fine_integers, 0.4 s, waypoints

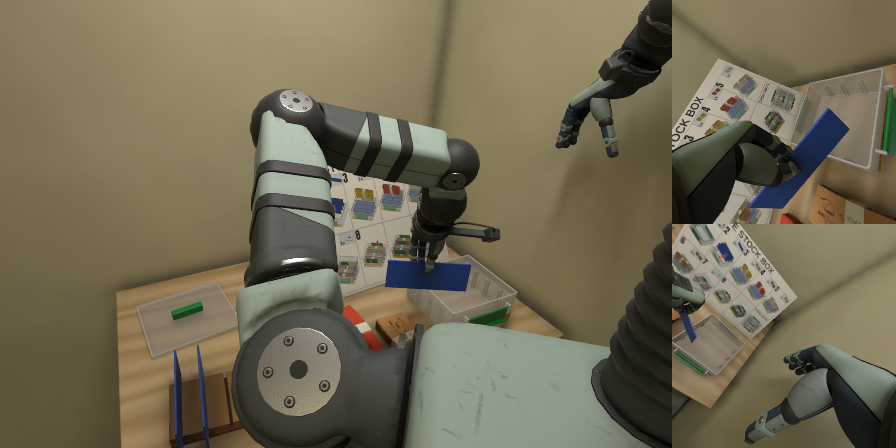R 580 -99 383, -11 -16 -98, 87 47 -18, 81, tips 13 -10 103, 18 89 104, 3 90 105, -11 90 102. L 521 119 145, -4 0 -100, -99 -15 4, 0, tips 13 -32 104, 18 -43 106, 4 -44 104, -11 -42 102. Base. Camera -138 148 584, 85 19 -49, 24 -97 3
57988,-9905,38308,-15810,-26791,3073,8060,1253,-1035,10329,1774,8899,10427,331,8962,10528,-1055,8990,10218,52096,11901,14519,23630,-20277,-411,0,1317,-3182,10447,1845,-4323,10552,351,-4409,10428,-1075,-4241,10213,0,0,0

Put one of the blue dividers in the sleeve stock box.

57975,-10059,38323,-15809,-26797,3067,8060,1251,-1032,10330,1776,8896,10428,329,8961,10529,-1056,8988,10219,56840,1397,14301,27706,-16196,-770,0,1377,-4015,10183,1735,-3610,10285,354,-4388,10411,-1046,-4175,10193,1,-1,0
